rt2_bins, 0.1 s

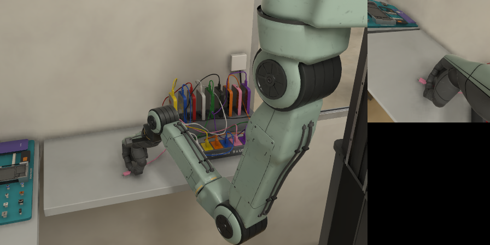R 423 -432 851, 11 7 -99, 51 -86 0, 0, tips 23 47 129, 25 61 130, 8 54 76, -14 52 67. Camera 285 672 1612, -2 -88 -47, -100 2 -1

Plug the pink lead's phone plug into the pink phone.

0 128 128 132 128 128 128 255 127 126 131 127 129 131 128 129 126 128 129 126
